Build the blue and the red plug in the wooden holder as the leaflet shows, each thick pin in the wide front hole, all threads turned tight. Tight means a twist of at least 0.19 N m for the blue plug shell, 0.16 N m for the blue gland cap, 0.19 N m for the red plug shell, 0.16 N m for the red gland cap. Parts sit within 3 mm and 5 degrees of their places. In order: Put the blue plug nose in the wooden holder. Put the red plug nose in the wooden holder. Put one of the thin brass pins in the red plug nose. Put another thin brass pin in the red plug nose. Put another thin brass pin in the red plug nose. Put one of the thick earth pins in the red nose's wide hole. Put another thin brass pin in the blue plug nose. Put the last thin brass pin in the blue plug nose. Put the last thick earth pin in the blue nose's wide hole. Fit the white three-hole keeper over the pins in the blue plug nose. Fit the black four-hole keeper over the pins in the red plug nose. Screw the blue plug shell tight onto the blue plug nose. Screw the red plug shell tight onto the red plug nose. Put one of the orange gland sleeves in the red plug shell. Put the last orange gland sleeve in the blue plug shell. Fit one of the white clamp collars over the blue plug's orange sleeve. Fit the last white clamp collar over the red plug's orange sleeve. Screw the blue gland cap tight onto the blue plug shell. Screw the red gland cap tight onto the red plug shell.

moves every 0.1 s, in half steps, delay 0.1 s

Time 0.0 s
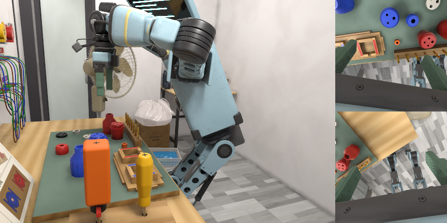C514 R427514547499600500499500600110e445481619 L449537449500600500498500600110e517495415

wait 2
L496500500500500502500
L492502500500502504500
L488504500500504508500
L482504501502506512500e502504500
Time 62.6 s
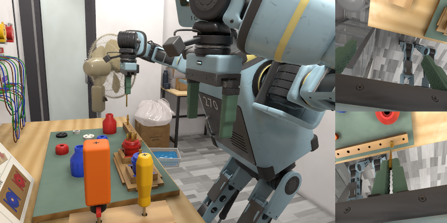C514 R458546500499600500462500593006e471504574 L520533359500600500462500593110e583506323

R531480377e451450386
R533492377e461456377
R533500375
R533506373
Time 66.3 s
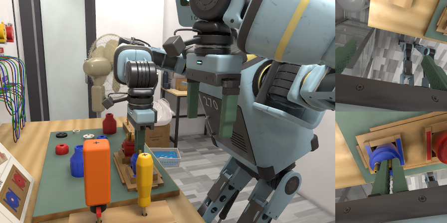C514 R482571407499600500463499593006e463505480 L520534359500600500462500593110e583506323

R500502500
hold
hold
hold
R500478500
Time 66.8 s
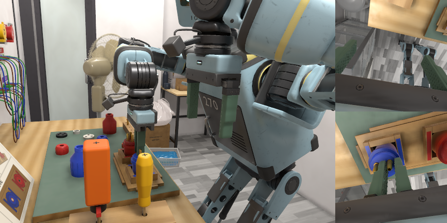C514 R482572407499600501463499593013e463505480 L520534359500600500462500593110e583506323

R498458502
R496444512
R493444528500500500511e493462528
R485464565e479468563
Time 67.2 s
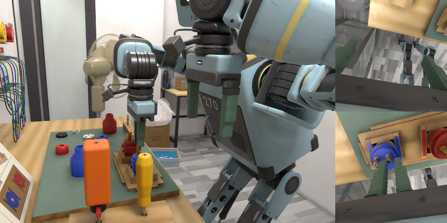C514 R482562409499600500463500593013e463499484 L520534359500600500462500593110e583506323

R474490601e464486594
R469502617e463492614
R471504619
R471504619
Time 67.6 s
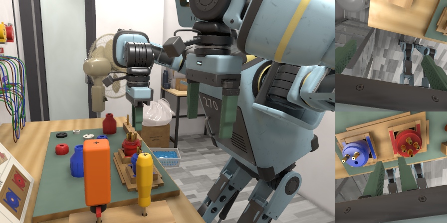C514 R477559428499600500463500593024e457496501 L520534359500600500462500593110e583506323

R471506619
R471506619e499506622
R469508621e509510624
R471510619e519514625
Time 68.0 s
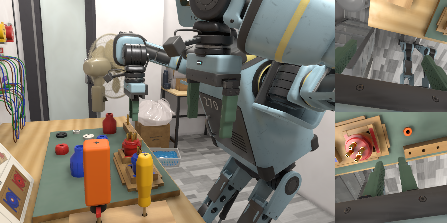C514 R470561457499600500462500593024e455498535 L520534359500600500462500593110e583506323

R471510617
R471512619
R471510617
R473516611e556532608
